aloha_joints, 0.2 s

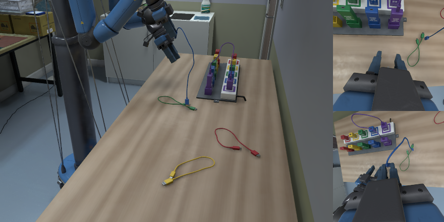R joints -10 -1 139 10 -108 14, 444 -113 1154, 45 24 -86, 9 -97 -23, 12. L joints -40 -11 116 -18 -74 30, 427 11 1001, 58 -10 -81, -18 -98 0, 40. Torso joints 835. Base. Camera 725 -1372 1478, -21 85 -48, 97 24 0
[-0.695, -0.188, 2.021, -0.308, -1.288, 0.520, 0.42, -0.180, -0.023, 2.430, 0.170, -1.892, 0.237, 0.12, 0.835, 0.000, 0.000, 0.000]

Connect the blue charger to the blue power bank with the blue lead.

[-0.695, -0.188, 2.021, -0.308, -1.287, 0.520, 0.42, -0.303, -0.011, 2.461, 0.093, -1.864, 0.177, 0.00, 0.835, 0.000, 0.000, 0.000]
